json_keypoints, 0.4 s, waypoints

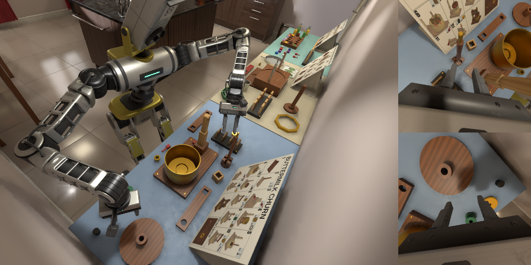R 473 -365 882, 0 0 -100, -43 -90 0, 58. L 476 147 973, 38 -37 -85, -70 -71 -1, 36. Base. Camera 749 -394 1581, -42 52 -74, 68 72 12
{"right": {"points": [472.7, -365.5, 1002.0, 489.6, -329.9, 882.1, 456.0, -400.7, 881.9]}, "left": {"points": [429.8, 190.6, 1074.8, 456.0, 126.6, 972.8, 495.3, 166.4, 973.3]}, "base": [0.0, 0.0, 0.000]}

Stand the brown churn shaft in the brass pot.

{"right": {"points": [472.9, -365.8, 1002.1, 489.6, -330.1, 882.2, 456.1, -400.9, 882.0]}, "left": {"points": [459.5, 189.5, 1068.3, 489.6, 122.2, 969.6, 528.2, 162.8, 969.6]}, "base": [-0.1, 0.0, 0.000]}
